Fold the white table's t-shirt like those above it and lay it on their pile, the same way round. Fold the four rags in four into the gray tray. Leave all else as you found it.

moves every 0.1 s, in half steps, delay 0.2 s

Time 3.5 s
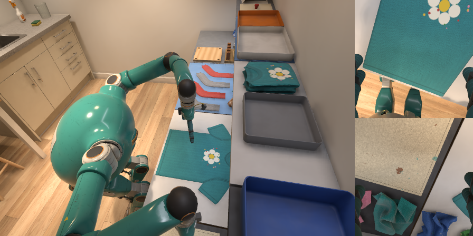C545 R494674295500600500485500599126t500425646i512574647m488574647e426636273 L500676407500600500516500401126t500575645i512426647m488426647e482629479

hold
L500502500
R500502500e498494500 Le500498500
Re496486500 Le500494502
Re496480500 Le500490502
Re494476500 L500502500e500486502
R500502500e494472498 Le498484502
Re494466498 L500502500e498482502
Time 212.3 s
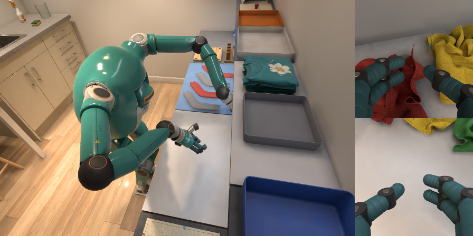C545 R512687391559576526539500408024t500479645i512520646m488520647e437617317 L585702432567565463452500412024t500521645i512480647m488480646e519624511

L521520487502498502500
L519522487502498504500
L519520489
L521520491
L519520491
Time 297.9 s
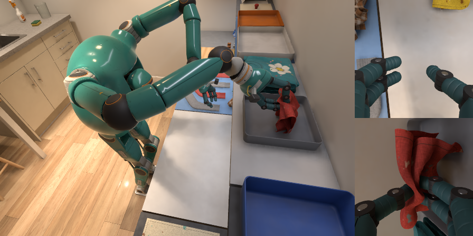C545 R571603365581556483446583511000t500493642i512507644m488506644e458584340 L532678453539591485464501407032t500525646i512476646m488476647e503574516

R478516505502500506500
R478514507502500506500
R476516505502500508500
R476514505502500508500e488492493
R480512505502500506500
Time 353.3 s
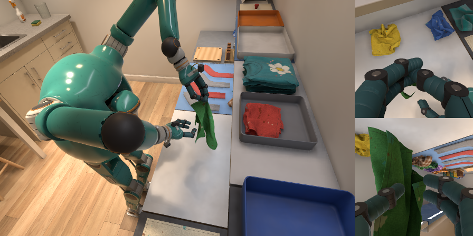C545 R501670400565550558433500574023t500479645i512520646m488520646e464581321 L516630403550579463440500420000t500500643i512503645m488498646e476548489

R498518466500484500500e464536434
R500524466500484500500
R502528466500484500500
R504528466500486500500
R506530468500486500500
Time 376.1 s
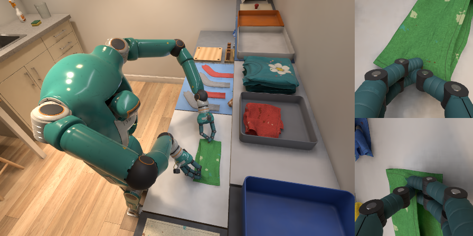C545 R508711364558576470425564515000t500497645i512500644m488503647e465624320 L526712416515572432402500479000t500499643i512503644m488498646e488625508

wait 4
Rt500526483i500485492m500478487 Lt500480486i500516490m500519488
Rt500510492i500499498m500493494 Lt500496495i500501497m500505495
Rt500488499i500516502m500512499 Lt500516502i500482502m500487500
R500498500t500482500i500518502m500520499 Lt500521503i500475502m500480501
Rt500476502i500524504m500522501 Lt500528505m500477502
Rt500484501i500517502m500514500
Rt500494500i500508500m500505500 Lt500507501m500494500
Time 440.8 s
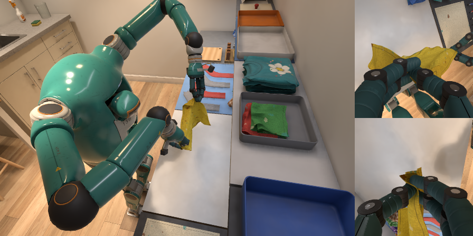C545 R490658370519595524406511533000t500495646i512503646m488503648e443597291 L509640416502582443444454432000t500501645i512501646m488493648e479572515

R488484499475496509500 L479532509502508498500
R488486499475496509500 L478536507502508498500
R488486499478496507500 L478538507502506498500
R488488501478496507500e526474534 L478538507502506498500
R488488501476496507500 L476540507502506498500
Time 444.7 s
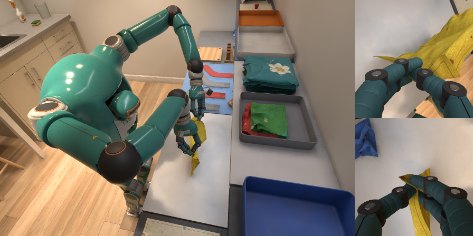C545 R502664365517596479404521519000t500496646i512503646m488503648e461594310 L512670417502582443434458438000t500501645i512503645m488493648e486585511

R537518492498500494500 L528518496496500498500
R535520492498502494500e508506508 L528520498496498498500
R535522492498502492500 L528522498498498498500
R535524490496500492500 L528524496498498498500
R533524490496500492500 L528524496498498496500
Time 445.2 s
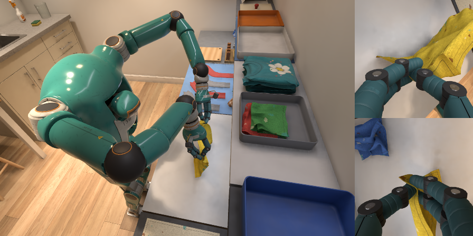C545 R511669363522595478406527520000t500496646i512503646m488503648e463597312 L520675416504580441434457438000t500501645i512503645m488493648e489590509

R533526492498500492500 L528524496i500519488
R533526492498500492500 L526524496498500498500
R533526492498500494500 L526526496496498498500
R533528490498502494500 L528526498
R531528490498502492500 L528526498
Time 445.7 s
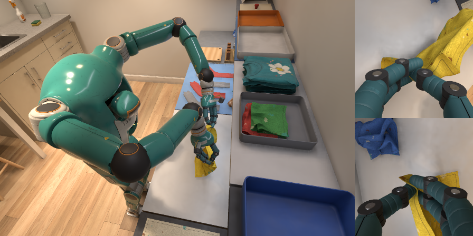C545 R520676362529593476408533518000t500496646i512503646m488503648e464601314 L527681414507579439434458438000t500501645i512503645m488493648e491597507

R531526492498500492500 L526526496500500498500
R531528492498500494500 L526526496
R531528490498500494500 L528528498498498498500
R531528492498500492500 L528528498
R531528492498502492500 L526528497
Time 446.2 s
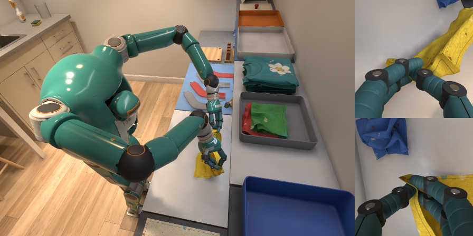C545 R529683360534591475410538518000t500496646i512503646m488503648e466606317 L534688412508578438434458438000t500500645i512503645m488493648e493605503

R529530490498502494500 L526526497500500498500
R529530492498500494500 L526528497498500498500
R529526492498500494500 L526526497
R523524491498500494500 L522524497
R518518493 L516516499500498498500
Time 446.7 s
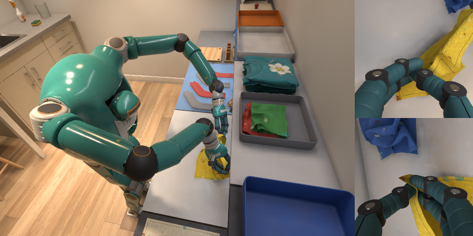C545 R536691358539588474412544518000t500496645i512503646m488503648e467612320 L542696411509577437434457438000t500500645i512503645m488493648e494614499

R512512495500502496500 L510512501
R506506496 L506506502
hold
hold
L500500502
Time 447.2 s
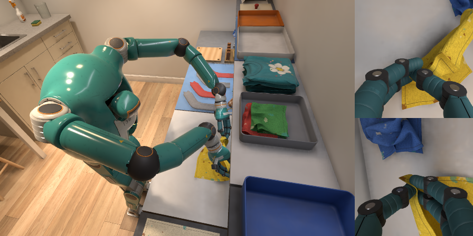C545 R540695358541587474413547518000t500496645i512503646m488503648e468615322 L545699410510577437434458438000t500500645i512503645m488493648e495619496

hold
L502500502
R502498496 L508498500
R502498494 L514498499
R504496494 L520498497500498500500e503498486
R506494492498500498500 L526496496498496498500
R508494492 L533494492498496498500
R507496490 L533498492500496498500
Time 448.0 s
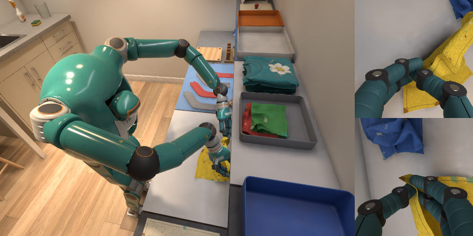C545 R541694357542587474413547518000t500496645i512503646m488503648e468615322 L548699409511577437435458437000t500500645i512503645m488493648e495620494

R509494490500502498500 L535496490500496498500
R511494491 L535494488500496496500
R508496492500500498500 L533498488500496494500
R508496492500500498500 L531498488502496494500
R508496492 L527498488502498494500
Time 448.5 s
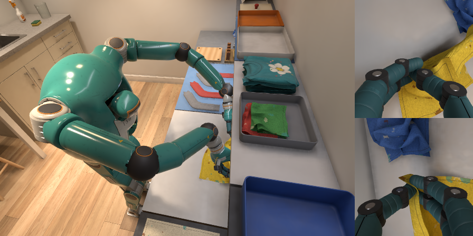C545 R543693355543586473414548518000t500496645i512503646m488503648e468614322 L556698406515576437436458435000t500500645i512503645m488493648e496622488

R508498494498500498500 L523498489502498494500
R506500496 L516500493t500474482i500518489m500525486
L510498495
hold
R500498500 Lt500480487i500513492m500521490
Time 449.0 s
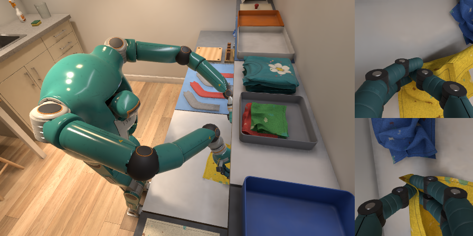C545 R545693353544585473415549517000t500496645i512503646m488503648e468614322 L563698403520576438436462433000t500500645i512503645m488493648e497623481

L500500500t500485491i500509495m500516492
Lt500487493i500507496m500514494
hold
R498500500
R494500502500504498500 L500502502500500502500
R490500505500506498500 L500504502498500504500
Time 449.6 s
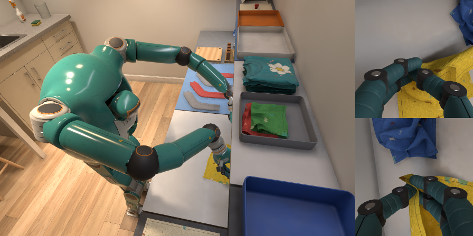C545 R545692353544585473415549517000t500496645i512503646m488503648e468614322 L564697403520576438436462433000t500501645i512502646m488493648e497623481

R483502509500508496500 L498506504498498508500
R477502511498512496500 L496510506497498512500
R473502512498514496500 L496510508497500514500
R473502514498512496500 L495510510499500516500
R471506514498512494500 L493508510499500516500
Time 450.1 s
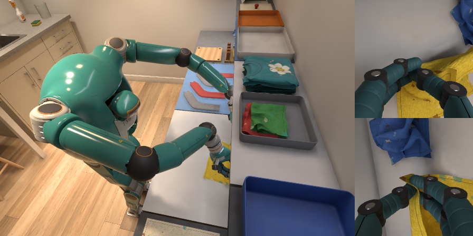C545 R541692355544584469418552523000t500496645i512503646m488503648e468615322 L563699404515576437440457433000t500501645i512502646m488493648e497626479

R471510514498510494500e504502506 L492508508499502516500
R473514514498510496500 L489508509499502516500
R475514513498510496500 L490510507499502514500
R475518513498508496500 L492510508499500512500
R475520513498508496500 L490512507499500512500
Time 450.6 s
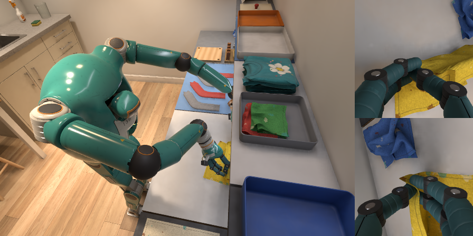C545 R534694359545582464423556530000t500496645i512503646m488502648e468616324 L561701406504577436445448434000t500501645i512502646m488493648e497629475

R477520511498508496500 L490514507497500512500
R479520511498506496500 L492516506497502512500
R481522511496506496500 L492516506499502510500
R486522507498506496500 L492512504500500508500
R490516505 L494510504500500506500
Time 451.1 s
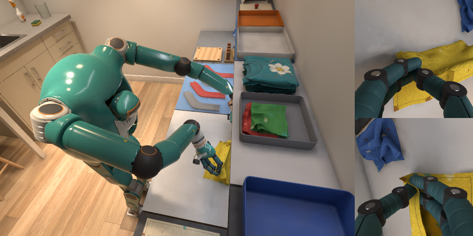C545 R528699362546579459427559534000t500496645i512503646m488502648e469620326 L558705408495576435451441435000t500501645i512502646m488493648e495633469

R494510504498502500500 L496508502e492508459
R496506502498502500500 L498504500500500502500e494504470
Le499502490
hold
hold
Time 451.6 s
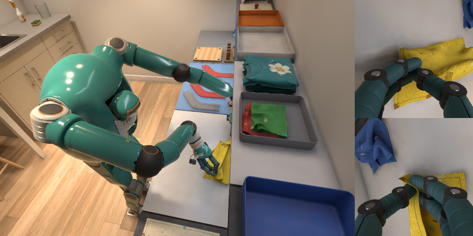C545 R525703364546577457430562535000t500496645i512503646m488502648e469623329 L556707408491575434454439436000t500501645i512502646m488493648e494635461

hold
hold
hold
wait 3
R498502500 L498502502
R496506502 L498504502
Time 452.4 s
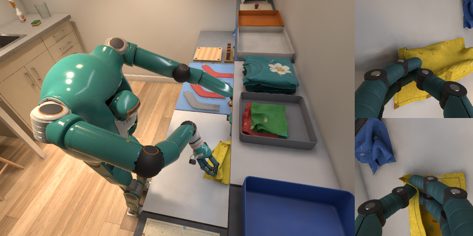C545 R525703364546578457429561535000t500496645i512503646m488502648e469623329 L556707408491575435454439436000t500501645i512502646m488493648e494635461

R492512504500500498500 L496506504498500500500
R490516505 L494508504
R488518507498500498500 L492512506498498500500
R488520507498500498500 L492512508496498500500
R490520505 L492512508496498500500
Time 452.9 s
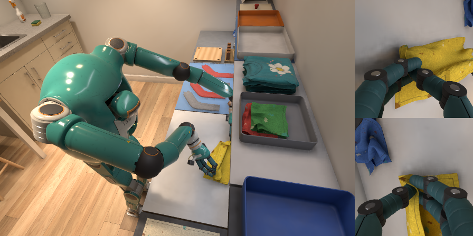C545 R523706365547577456430562535000t500496645i512503646m488502648e468626330 L555709409491574434454438436000t500501645i512502646m488493648e494636467

R492518502498500498500 L494510506496498500500
R494514502 L494506504
R496510502500500498500 L496504504
hold
L500502502
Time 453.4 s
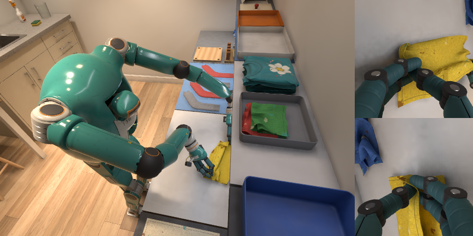C545 R521710366548576456431564534000t500496645i512503646m488502648e468629331 L553711410492573432455436437000t500501645i512502646m488493648e494637472

R500502500
hold
hold
hold
hold
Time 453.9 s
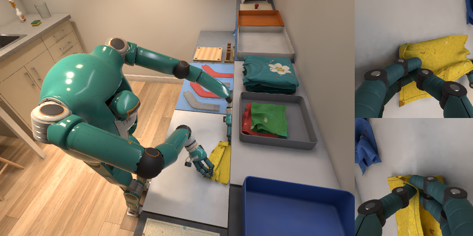C545 R521711366548576456431564534000t500496645i512503646m488502648e468629331 L553712410492573432455436437000t500501645i512502646m488493648e494637472

hold
R500498498 L500498500
Rt500521486i500484491m500482489 L500498500498500500500t500493495i500503497m500508495
R500498500t500501495i500502497m500501496 L500498500t500508499i500489500m500496498
R500498500t500484500i500517500m500517499 L500498502t500521501i500481501m500486499
Rt500480501i500521501m500521500 L500496502t500523501i500483501m500484499
R500498500t500479502i500520501m500520500 L500496500t500519501i500481502m500487500
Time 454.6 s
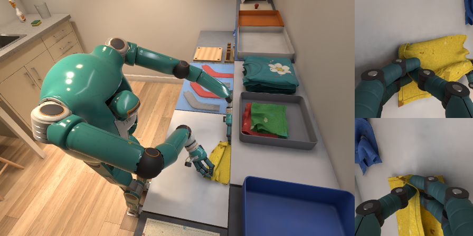C545 R521711366548576456431564534000t500495644i512504645m488504646e468629331 L553711410492572431455436438000t500504644i512499644m488491647e493637473

Rt500490501i500510501m500510500 Lt500508500i500489501m500493500
R500498500t500498500i500503500m500503500 L500496500t500502500m500498500
hold
Ri500499500
hold
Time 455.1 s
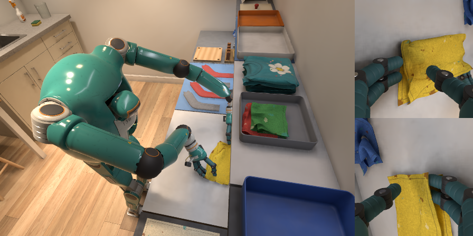C545 R521710366548576456431564535032t500475645i512524646m488524646e468629331 L553710411492572431455436438031t500525645i512477647m488477646e494637474

hold
R494500504 L502500506
R488500507 L503498512
R479500511 L503496522500500498500
R473498512 L502494530
R471498512 L504490536502500498500
R473498512 L502486536
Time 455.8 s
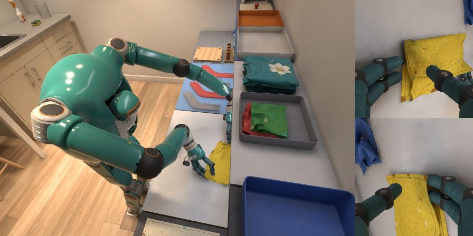C545 R518710367548576456431564535031t500475645i512523646m488524646e468629331 L554710413493572431455436438031t500525645i512477647m488477646e494636476

R479496511 L500486536500500496500
R485494511502500502500 L496486536500500496500
R487492509502500504500 L492482534500500496500
R490490507 L486480531502502496500
R492486506502500502500 L482478533502502496500
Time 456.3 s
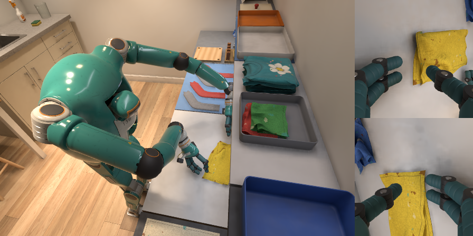C545 R512709370548576457431563535031t500475645i512523646m488524646e468629331 L554707423495573432453438437031t500525645i512477647m488477646e493633488

R494484506502502504500 L478474529500500496500
R496484506 L476474527500500496500
R498486506502500502500 L479478523
R500488502 L483482517500500498500
R500492500 L487488509
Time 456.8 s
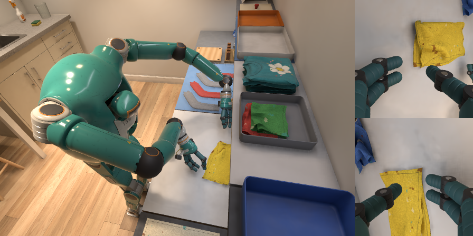C545 R510705372545578457429561536031t500476645i512523646m488524646e468627330 L548700431498574433450441437031t500525645i512477647m488477646e490625505

R500496500500500502500 L494494504
hold
hold
hold
R500498500502502500500t500491500i500509500m500509500
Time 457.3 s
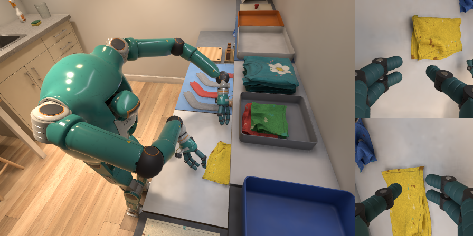C545 R510703372544579458428560536031t500476645i512523646m488524646e468626330 L546698433498574433450441437031t500525645i512477647m488477646e489624508

R502496500508504500500t500483500i500517500m500517500
R506496502512508501500t500483500i500517500m500517500
R508494502516510501500i500512500
R510492505520512499500
R512490505524514499500t500498500
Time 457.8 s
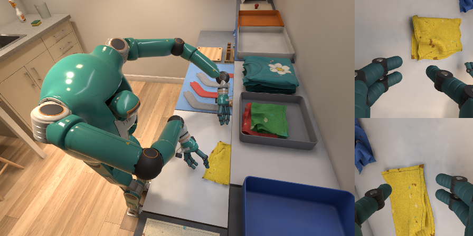C545 R511703373542582461430557543061t500460646i512539647m488539647e468626328 L546698433498574433450441437031t500525645i512477647m488477646e489624508

R512492505524516501500
R512492505524516501500
R514494505524514501500
R514494505524514501500
R514494505524514501500
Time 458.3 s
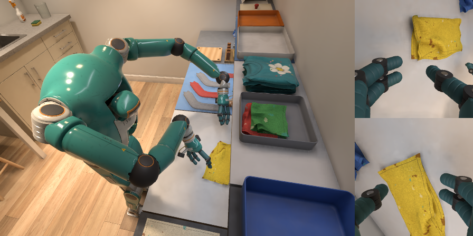C545 R513701374537589474437545563068t500457646i512542647m488542646e466626323 L546698433498574433450441437031t500525645i512477647m488477646e489624508

R512496505524514501500
R512498505522514499500
R514498505522516499500
R514498507518520503500
R514500507514522507500
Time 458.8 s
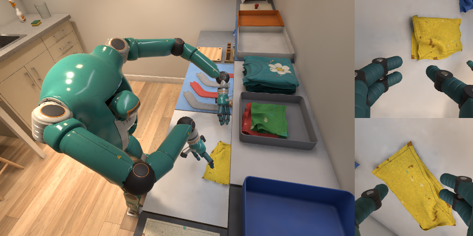C545 R517700376534593489446529579068t500457646i512542647m488542646e463628318 L546698433498574433450441437031t500525645i512477647m488477646e489624508

R516500509510524507500
R516500509508524506500
R516500509508524506500
R516502509508524506500e509500521
R516502507508526506500e509500521
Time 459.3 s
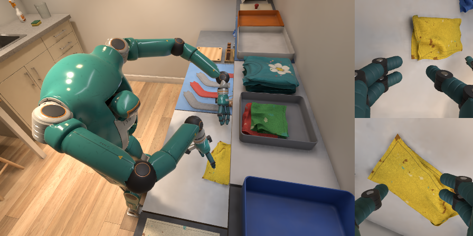C545 R521700378527596493464517592068t500457646i512542647m488542646e463630320 L546698433498574433450441437031t500525645i512477647m488477646e489624508

R516500509510526507500e509502521
R516502509510526509500
R518502509508524506500
R518502509508524506500
R516504509508526506500
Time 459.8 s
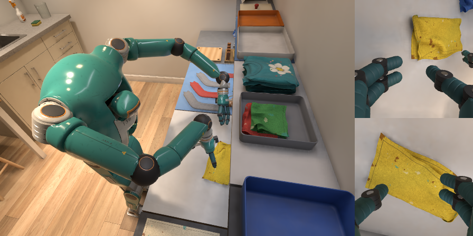C545 R525700381518598495486507599068t500457646i512542647m488542646e466631326 L546698433498574433450441437031t500525645i512477647m488477646e489624508

R518504509508526506500
R520504509510524507500
R520504509510524507500
R520506507508526508500
R520510509508526508500
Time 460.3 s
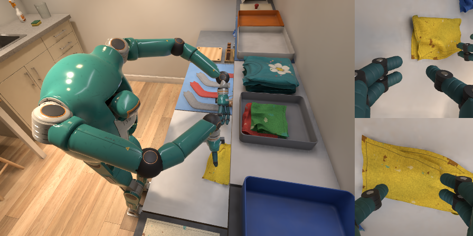C545 R530701384511599500512499599068t500457646i512542647m488542646e468632334 L546698433498574433450441437031t500525645i512477647m488477646e489624508

R522514507506524508500
R524522507504522508500
R522526507504520508500
R516524505502516506500
R510518503500510504500
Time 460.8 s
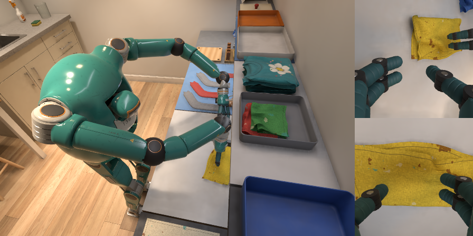C545 R535705386503600503532496595068t500457646i512542647m488542646e470633344 L546698433498574433450441437031t500525645i512477647m488477646e489624508

R506510502500506502500
hold
hold
hold
R500502498
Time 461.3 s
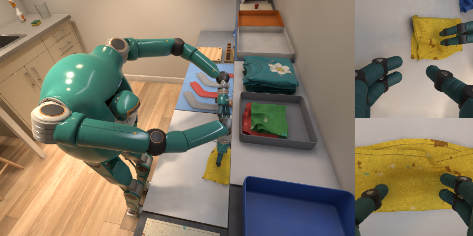C545 R537708387500600504539497592068t500457646i512542647m488542646e470633354 L546697433498574433450441437031t500525645i512477647m488477646e489624508

R500506498
R500512498
R500516500
R498518502
R498520502
R500520500
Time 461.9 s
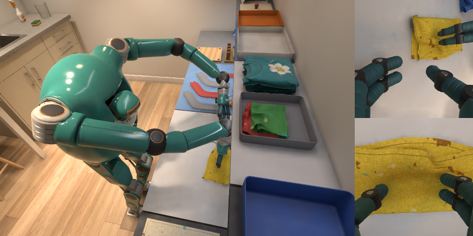C545 R537711386501600503539497592068t500457646i512542647m488542646e470634355 L546698433498574433450441437031t500525645i512477647m488477646e489624508

R500518500
R500512500
R500510500
hold
hold
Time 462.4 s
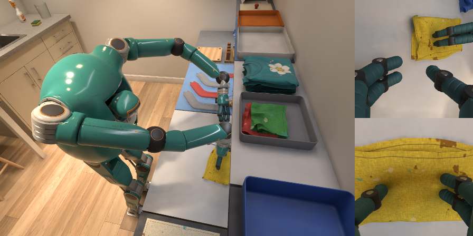C545 R537715386501600503538497592068t500457645i512542647m488542646e469635359 L546697433498574433450441437031t500525645i512477647m488477646e489624508

hold
hold
hold
Rt500509500i500492500m500492500
Rt500512500i500488500m500488500
Rt500512500i500488500m500488500
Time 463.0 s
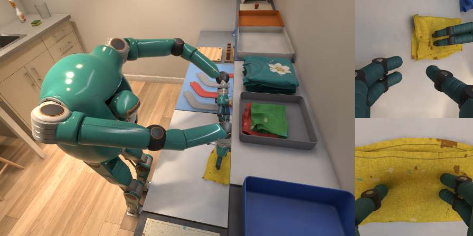C545 R537715386500600502538498592068t500457645i512542647m488542646e469635360 L546698433498574433450441437031t500525645i512477647m488477646e489624508

Rt500512500i500488500m500488500
Rt500511501i500488500m500489500
Rt500511501i500495500m500495500
Rt500504500i500495500m500495500
Rt500505500
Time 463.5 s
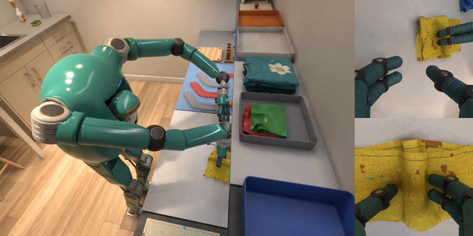C545 R537715386501600502539498592036t500471645i512525647m488525647e469635360 L546698433498574433450441437031t500525645i512477647m488477646e489624508

Rt500510497i500490498m500491498
Rt500521492i500483494m500484494
Rt500524490i500480493m500481493
Rt500513496i500489497m500489497
Rt500501502i500497501m500497501 L500498500
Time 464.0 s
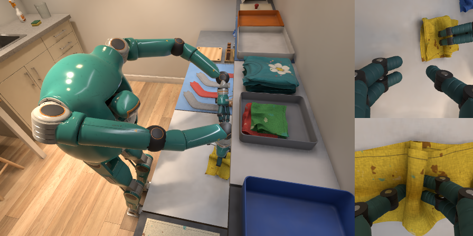C545 R537716386500600503539497592006t500489641i512512643m488512643e469635359 L546698433498574433450441437031t500525645i512477647m488477646e489624508

Rt500498502i500500501m500500501
Rt500497502i500500501m500500501
Rt500497502i500501501m500501501
Rt500496503i500502502m500502502
hold
Rt500496502i500502501
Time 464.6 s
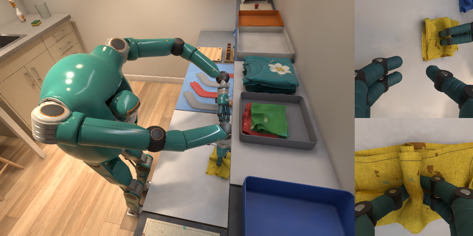C545 R537715386501600504539496592002t500490642i512509644m488510644e469635359 L546697433498574433450441437031t500525645i512477647m488477646e489624508

Ri500502501
hold
Rm500502501
Rt500496502
Rt500504499i500496499m500496499
Rt500513494i500489495m500489495
Rt500522488i500481491m500481491
Rt500522487i500481491m500482491
hold
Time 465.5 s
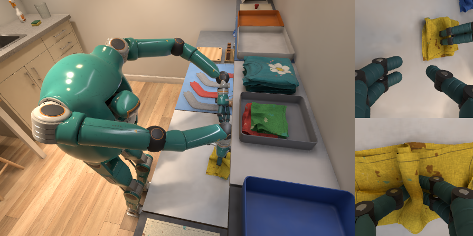C545 R537715386501600504539496592000t500492642i512508644m488507644e469635359 L546698433498574433450441437031t500525645i512477647m488477646e489624508

hold
Rm500483492
hold
R500500500
R498494500498500498500t500521488
R498482502496500496500
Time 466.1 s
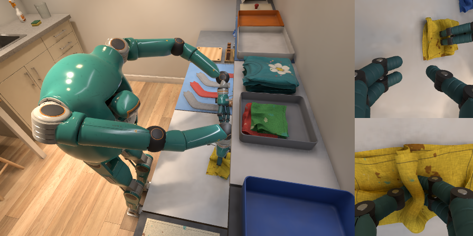C545 R537715386501600504539496592000t500493642i512506644m488506644e469635359 L546697433498574433450441437031t500525645i512477647m488477646e489624508

R496468502496500492500
R494458502495500490500
R490452501495498490500i500482491
R486446503495498490500e503478450
R484444503495496490500
